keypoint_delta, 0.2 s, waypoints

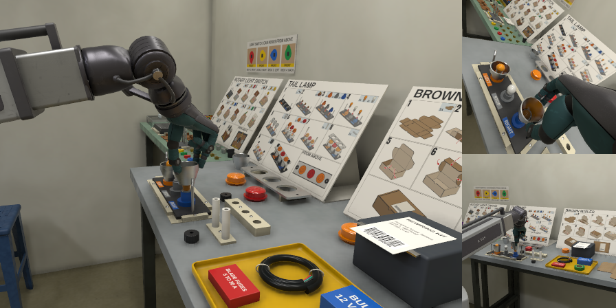R -80 184 684, -4 100 6, 61 -3 79, 44, tips 14 16 122, 24 77 123, 6 73 122, -8 28 64, -17 31 56. Base. Camera 282, 1 23 97, 100 -3 0

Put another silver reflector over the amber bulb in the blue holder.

R500513500509500512491501488t501512498i499491499m500497499r500500499l501500501 B500500500
